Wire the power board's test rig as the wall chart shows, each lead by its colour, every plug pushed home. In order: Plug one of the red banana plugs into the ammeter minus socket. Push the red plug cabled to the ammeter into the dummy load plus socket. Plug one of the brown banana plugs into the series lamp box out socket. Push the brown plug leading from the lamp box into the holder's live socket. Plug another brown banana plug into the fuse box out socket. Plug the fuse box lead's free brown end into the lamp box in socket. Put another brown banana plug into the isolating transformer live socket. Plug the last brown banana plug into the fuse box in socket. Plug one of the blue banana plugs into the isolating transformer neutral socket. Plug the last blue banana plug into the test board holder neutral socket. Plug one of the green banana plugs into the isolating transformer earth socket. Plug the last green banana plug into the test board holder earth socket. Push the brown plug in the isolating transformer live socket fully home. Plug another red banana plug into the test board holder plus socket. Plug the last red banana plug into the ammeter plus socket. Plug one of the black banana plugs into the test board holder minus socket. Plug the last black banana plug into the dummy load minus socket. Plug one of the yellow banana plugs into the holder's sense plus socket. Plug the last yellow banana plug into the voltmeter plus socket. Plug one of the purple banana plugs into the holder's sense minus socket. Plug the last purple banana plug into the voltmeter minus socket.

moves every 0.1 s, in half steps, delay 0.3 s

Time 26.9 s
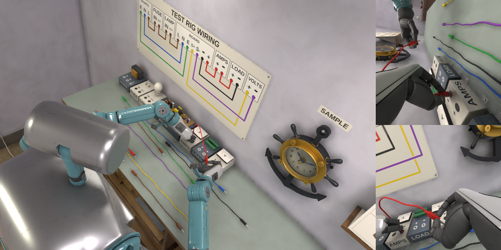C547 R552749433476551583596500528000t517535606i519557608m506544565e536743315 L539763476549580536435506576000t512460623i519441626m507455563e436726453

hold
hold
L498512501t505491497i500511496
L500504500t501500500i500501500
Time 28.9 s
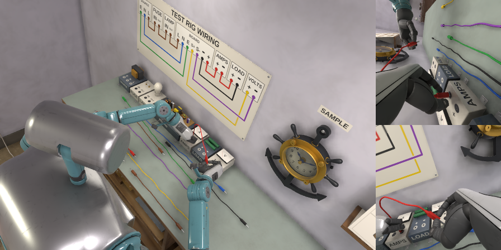C547 R552750433476551583596500528000t517535606i519557608m506544565e536743315 L539764476548581534438504578007t515469624i516437626m507456574e437725453

L502496499501512502500t500496499i501505499
Lt501487496i502511496m500500497
Lt501479492i503517492
Lt501477491i503520491m500500497
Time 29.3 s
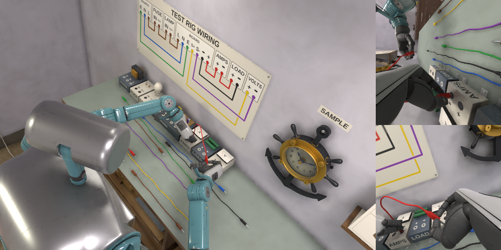C547 R552750433476551583596500528000t517535606i519557608m506544565e536743315 L539763475551582526457499590002t516466625i516443626m507456575e445719453

R500500500 Li503521491m500500497
Lm500500497
Lt502478492m500500497
Rt501503498 Li504520491m500500497
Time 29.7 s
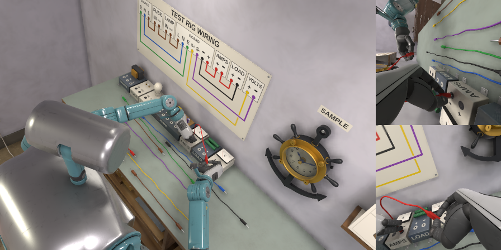C547 R552750433476551583596500528000t517535606i519557608m506544565e536743315 L540763475551582525458498591000t516465624i518444626m507456572e446719453

hold
L500500502498500501500m500500497
L499502504496500501500
L497510503m500500497
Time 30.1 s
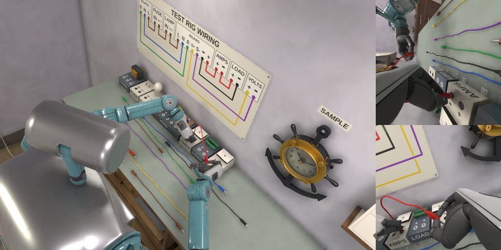C547 R552750433476551583596500528000t518535606i519557608m506544565e536743315 L539763475551582525458498591000t515465625i516445626m507456568e445719453

L497516503498500500500
L495522503
L495526505i504521491m500499498
hold
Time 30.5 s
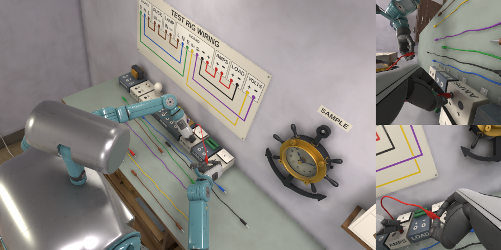C547 R552750433476551583596500528001t518535606i519556608m506544565e536743315 L539763475551583524458500591000t515464624i516444626m507456565e446718453

L494524507
L496524507
L499524506
L499524504
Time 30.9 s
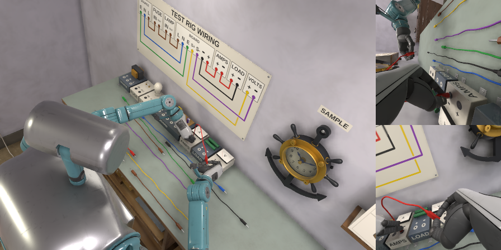C547 R552749433476551583596500528001t518535606i519556608m506544565e536743315 L539764476552582523458501591000t513464624i516444626m507455563e447718453

L500524502
L498524500
L496524499
L496524501
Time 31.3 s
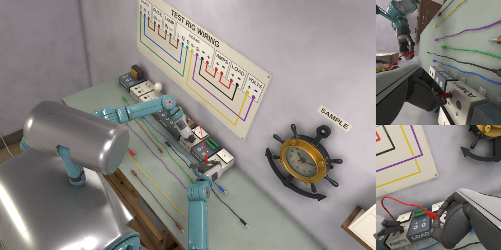C547 R552750433476551583596500528001t518535606i519556608m506544565e536743315 L539764476552582523458501591000t513464624i516444626m507455562e447718453

L493524502
hold
L493524504
L494524507
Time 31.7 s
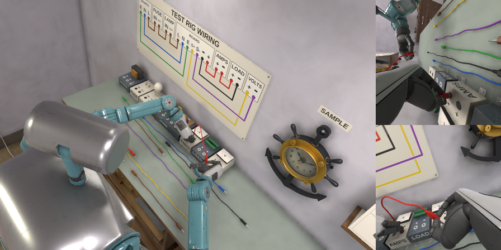C547 R552750433476551583596500528001t518535606i519556608m506544565e536743316 L539764476552582523458501591000t513464624i516444626m507455562e446719453

hold
L497524505
L497526503
hold
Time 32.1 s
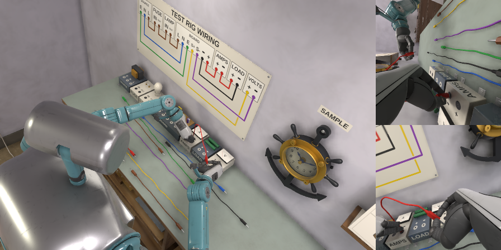C547 R552749433476551583596500528001t518535606i519556608m506544565e536743315 L539764476552582523458501591000t512463624i516444626m507455562e446719453

hold
L498514501t505479492i504523490
L498506501t505478491
L498510501
L495518503
L495522505
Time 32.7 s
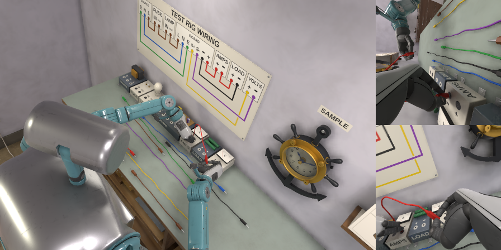C547 R552750433476551583596500528001t518535606i519556608m506544565e536743315 L539764476552582523458501591000t512464624i516444626m507455562e446719453

L494526507
hold
L494524509501500504500
L496524507
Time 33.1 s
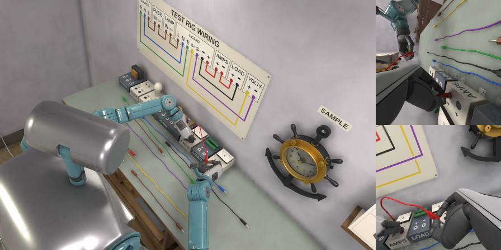C547 R552749433476551583596500528001t518535606i519556608m506544565e536743315 L539764476552582523458501591000t513463624i518443626m507455562e447719453

hold
L497524503
L498524501
Lt507479492i503524489
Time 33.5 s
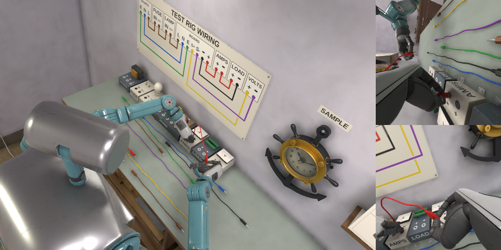C547 R552749433476551583596500528001t518535606i519556608m506544565e536743315 L539764476552582523459501591000t512462623i517443626m507455562e447718453

L496524501
L493526502
hold
L493524504
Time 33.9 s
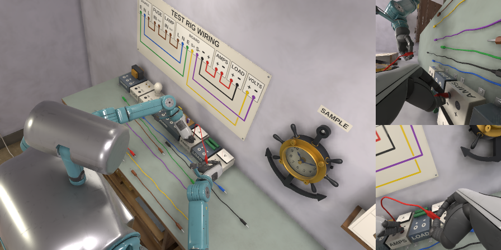C547 R552749433476551583596500528001t518535606i519556608m506544565e536743316 L539764476552582523458501591000t511463624i516443626m507455562e447719452

L492526506
L494526509
Lt506479491
hold
L497526505
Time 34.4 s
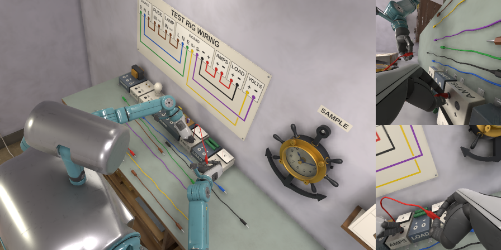C547 R552749433476551583596500528001t518535606i519556608m506544565e536743315 L539765476552582523459501591000t511463624i516443626m507455562e446719453

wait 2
L497514503
L498506501
L497510503
L497514505
